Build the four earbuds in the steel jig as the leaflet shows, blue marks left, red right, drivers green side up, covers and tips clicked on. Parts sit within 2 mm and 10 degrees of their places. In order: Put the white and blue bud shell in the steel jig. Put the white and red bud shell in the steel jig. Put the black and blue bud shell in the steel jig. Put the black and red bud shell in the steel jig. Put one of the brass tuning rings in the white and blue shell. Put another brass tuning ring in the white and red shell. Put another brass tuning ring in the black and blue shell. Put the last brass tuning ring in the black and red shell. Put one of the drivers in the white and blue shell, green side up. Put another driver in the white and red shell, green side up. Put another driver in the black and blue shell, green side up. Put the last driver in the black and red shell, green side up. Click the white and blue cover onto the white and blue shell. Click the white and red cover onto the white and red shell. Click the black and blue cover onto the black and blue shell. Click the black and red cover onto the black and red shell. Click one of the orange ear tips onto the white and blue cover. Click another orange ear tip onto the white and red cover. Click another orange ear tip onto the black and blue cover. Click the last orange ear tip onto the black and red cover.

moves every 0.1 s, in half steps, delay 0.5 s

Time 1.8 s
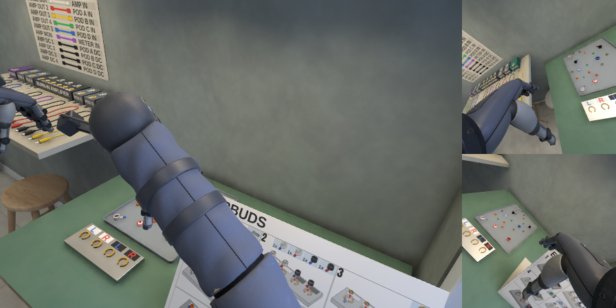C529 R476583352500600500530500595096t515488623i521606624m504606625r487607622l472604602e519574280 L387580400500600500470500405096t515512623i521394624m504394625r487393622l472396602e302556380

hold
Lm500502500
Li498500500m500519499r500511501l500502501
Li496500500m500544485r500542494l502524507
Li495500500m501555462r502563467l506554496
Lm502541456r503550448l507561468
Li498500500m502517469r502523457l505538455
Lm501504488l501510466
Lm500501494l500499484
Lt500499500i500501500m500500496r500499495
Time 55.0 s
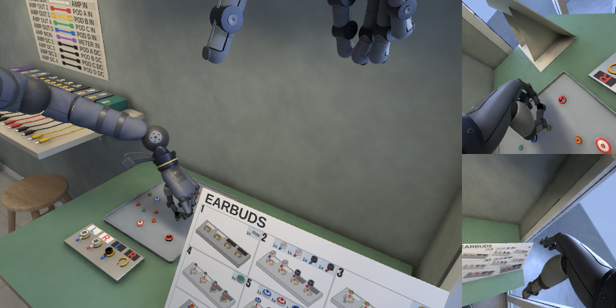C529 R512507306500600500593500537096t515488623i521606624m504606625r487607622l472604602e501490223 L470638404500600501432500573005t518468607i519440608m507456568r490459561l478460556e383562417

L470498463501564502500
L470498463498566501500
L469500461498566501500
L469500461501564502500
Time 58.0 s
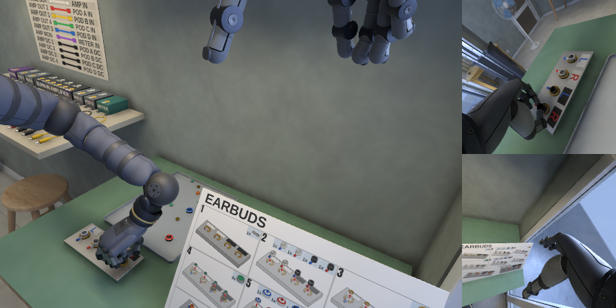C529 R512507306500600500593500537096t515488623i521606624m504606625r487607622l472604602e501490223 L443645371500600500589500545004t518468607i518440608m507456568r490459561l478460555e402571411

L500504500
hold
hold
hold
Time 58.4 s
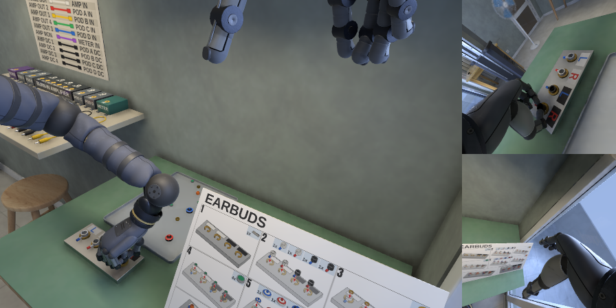C529 R512507306500600500593500537096t515488623i521606624m504606625r487607622l472604602e501490223 L443646371500600500589500545004t518468607i518440608m507456568r490459561l478460555e402571411

Lt500499499i500502499
L500500500t500500501i500501500
Lt500502500i500498500
Lt500504501i500497500
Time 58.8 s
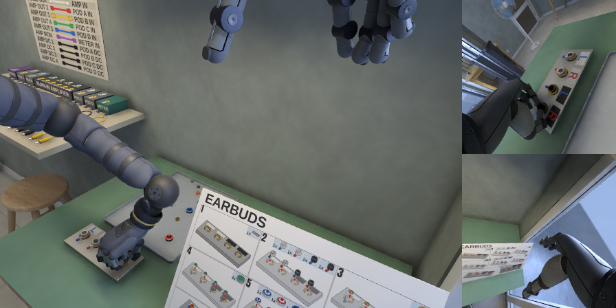C529 R512507306500600500593500537096t515488623i521606624m504606625r487607622l472604602e501490223 L443647371500600500589500545004t518468607i518440608m507456568r490459561l478460555e402571411

Lt500504500i500496500
Lt500501500i499496500m500500503r500500502l500500502
Lt500500499m500500504l500501503
Lm500500504
L499496498m500500503r500500502l501501502
L500486500r500500502
L500474504499494498500r500500502
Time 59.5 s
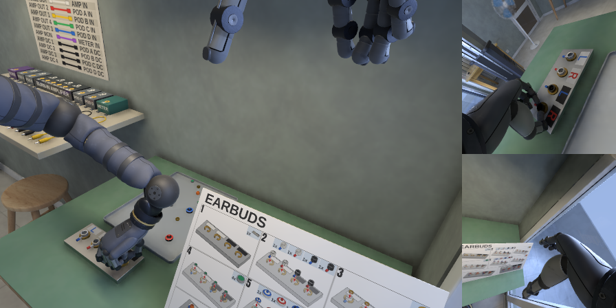C529 R512507306500600500593500537096t515488623i521606624m504606625r487607622l472604602e501490223 L443647371500600500589500545010t518471607i518437608m507456568r490459561l478460555e402571411

L499470513499478498500r500500502l500500501
L501474526500462500500
L501482537500450500500
L502490543500440500500
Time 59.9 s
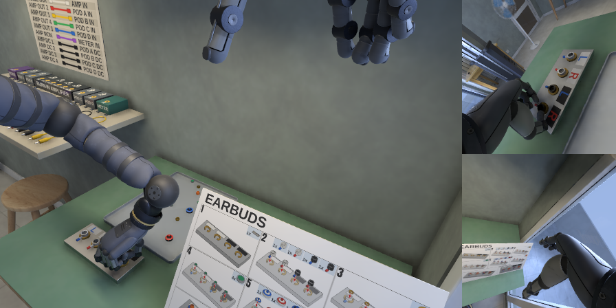C529 R512507306500600500593500537096t515488623i521606624m504606625r487607622l472604602e501490223 L443645371500600500589500545010t518471606i517435608m507457573r490459564l479461559e402571411

L501496546500436500500
L500498548500436500500
L492498550500438500500
L480498548500438500500
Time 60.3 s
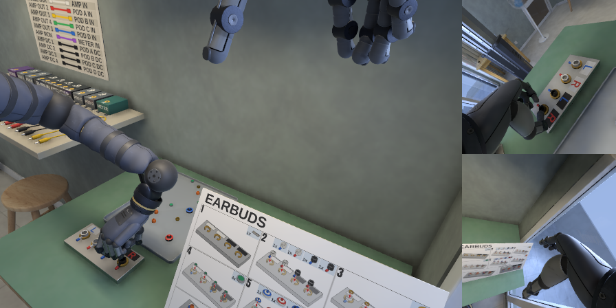C529 R512507306500600500593500537096t515488623i521606624m504606625r487607622l472604602e501490223 L443640374500600500579500562010t518471606i517435608m507457574r490459566l479461560e398568414

L451500527500440500500
L424500501499444498500
L418500482499460498500
L429502475500476500500
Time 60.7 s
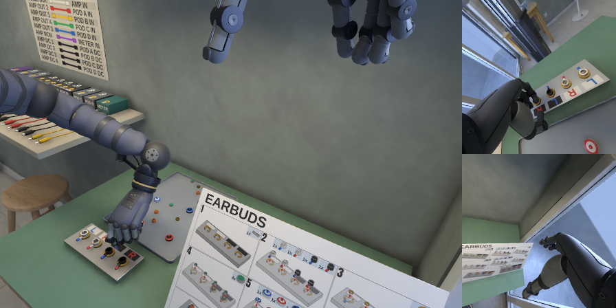C529 R512507306500600500593500537096t515488623i521606624m504606625r487607622l472604602e501490223 L442639386500600500537500593010t518471606i517435608m507457574r490459566l479461560e384561418

L453510477500488500500
L475514487
L489512496
L497508499
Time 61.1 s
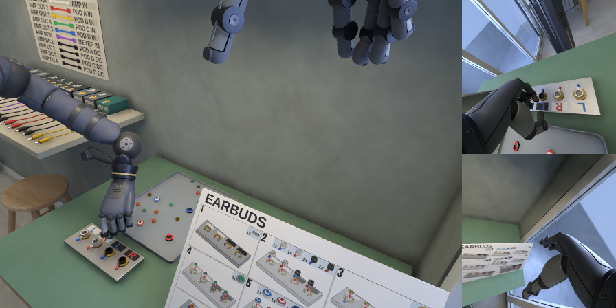C529 R512507306500600500593500538096t515488623i521606624m504606625r487607622l472604602e501490223 L431639389500600500501500600010t518471606i517435608m507457574r490459566l479461560e371552420

hold
hold
hold
hold
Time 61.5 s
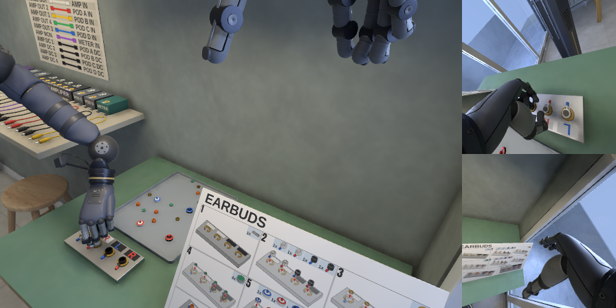C529 R513507306500600500593500537096t515488623i521606624m504606625r487607622l472604602e501490223 L422641385500600500493500600010t518471606i517435608m507457574r490459566l479461560e364544420

hold
L500510500
L499522498
L499524498
L500518500
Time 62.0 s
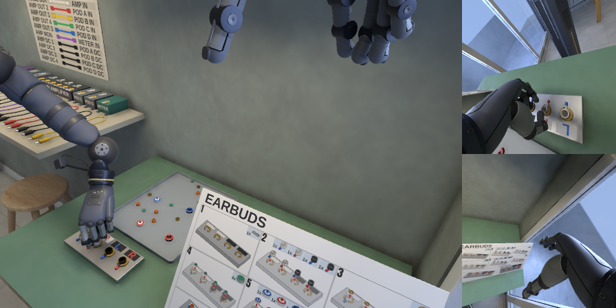C529 R512507306500600500593500537096t515488623i521606624m504606625r487607622l472604602e501490223 L422642385500600500493500600010t518471606i517435608m507457574r490459566l479461560e364545420

L500510500
L500506500
hold
hold
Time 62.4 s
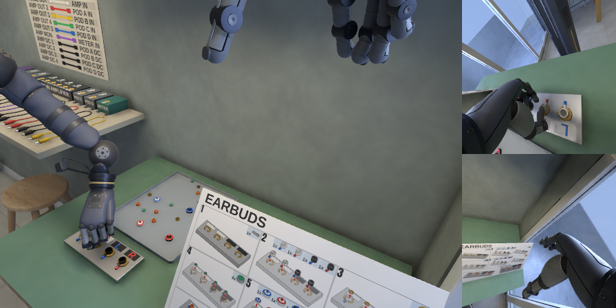C529 R512507306500600500593500537096t515488623i521606624m504606625r487607622l472604602e501490223 L422645385500600500493500600010t518471606i517435608m507457574r490459566l479461560e365547420

hold
Lt500495500i501506500
hold
Li501506500
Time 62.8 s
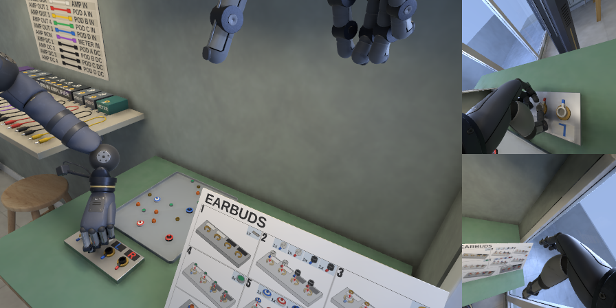C529 R512507306500600500593500537096t515488623i521606624m504606625r487607622l472604602e501490223 L422647385500600500493500600010t518471606i517435608m507457574r490459566l479461560e365549419

Lt500502500
Lt500500499i500503498r500500499l500500499
Li500502498m500500497r500500497l501500498
Lt500497499i500502499l501500497
Lm500500497r500500497
Lm500500497l500499498
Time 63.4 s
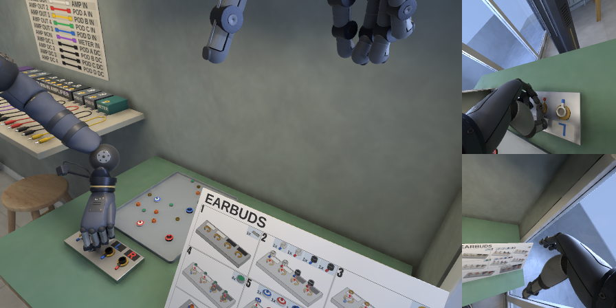C529 R512507306500600500593500537096t515488623i521606624m504606625r487607622l472604602e501490223 L422647385500600500493500600005t518468607i518440609m507457574r490459566l479461560e365549419

Lr500499498
Ll500499499
hold
hold
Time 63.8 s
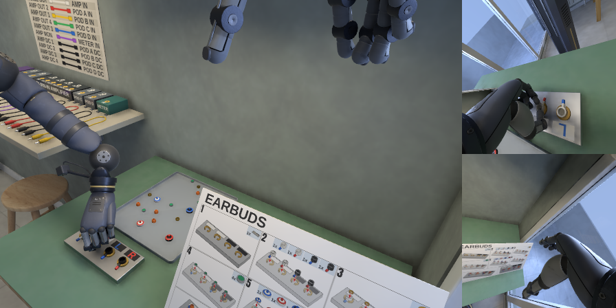C529 R512507306500600500593500537096t515488623i521606624m504606625r487607622l472604602e501490223 L422647385500600500493500600005t518468606i518440608m507456571r490459563l479461557e365549419

L500500500500486500500
L500500500500474500500
L500500500500472500500
L500502500500474500500
L500502500500482500500
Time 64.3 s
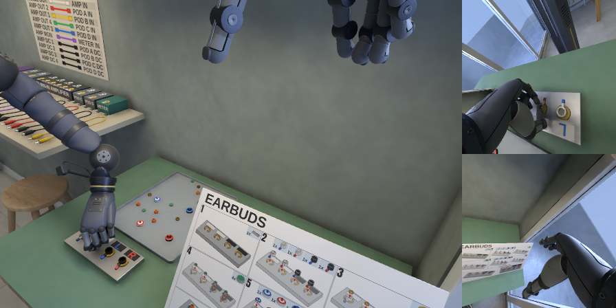C529 R512507306500600500593500537096t515488623i521606624m504606625r487607622l472604602e501490223 L422647385500600500493500600005t518468606i518440608m507456568r490458561l479460556e365548419

hold
hold
hold
L499500498t500499500i500501500
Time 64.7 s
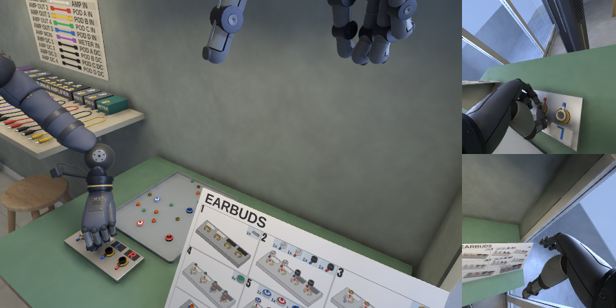C529 R512507306500600500593500537096t515488623i521606624m504606625r487607622l472604602e501490223 L422647385500600500479500598005t517468607i518440608m507456568r490458561l479460556e363546419

Lt500501500i500499500
Lt500503501i500498500
Lt500504500i500496500
L500500500
